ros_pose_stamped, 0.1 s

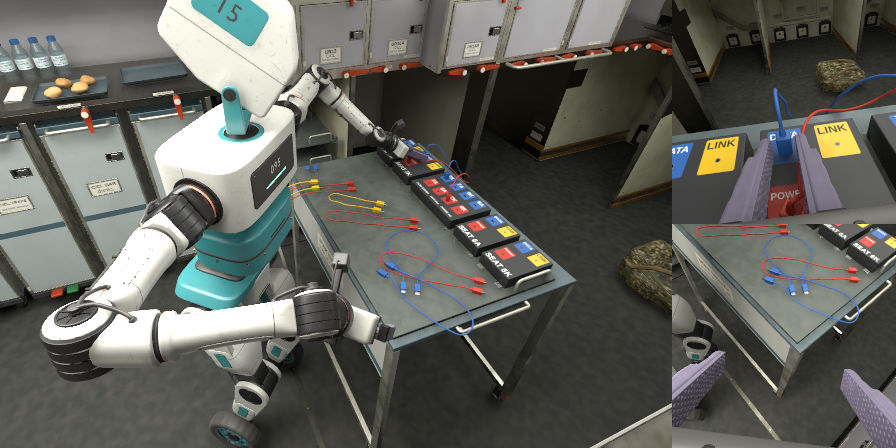R 429 -228 1068, 6 63 -78, 99 -10 0, 128. L 387 776 874, 64 59 -50, 68 -73 0, 26. Base. Camera 555 -713 1728, -26 72 -64, 94 35 1
right_pose: {position: {x: 0.4288, y: -0.2281, z: 1.0680}, orientation: {x: -0.699, y: -0.632, z: -0.247, w: 0.223}}
right_gripper: {position: 0.1280}
left_pose: {position: {x: 0.3870, y: 0.7757, z: 0.8739}, orientation: {x: -0.805, y: -0.317, z: -0.468, w: 0.182}}
left_gripper: {position: 0.0257}
base: {forward: 0.0000, left: 0.0000, turn_left: 0.000}

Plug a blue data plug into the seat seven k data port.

right_pose: {position: {x: 0.4292, y: -0.2281, z: 1.0677}, orientation: {x: -0.699, y: -0.632, z: -0.247, w: 0.223}}
left_pose: {position: {x: 0.3743, y: 0.7634, z: 0.8859}, orientation: {x: -0.805, y: -0.316, z: -0.468, w: 0.183}}
left_gripper: {position: 0.0258}
base: {forward: -0.0001, left: 0.0000, turn_left: 0.000}
